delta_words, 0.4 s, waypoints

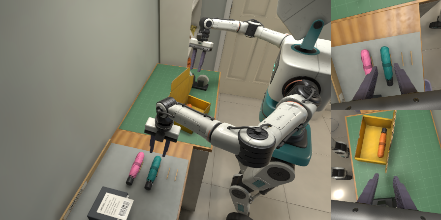R 190 624 1100, -16 95 -26, -83 2 55, 40. L -24 705 537, -13 99 4, 95 14 -27, 45. Base. Camera 851, 1 66 75, 100 -1 0

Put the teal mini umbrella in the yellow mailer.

R right 0 L left 16 down 66 near 26 ccw 1 open 13 B500500500
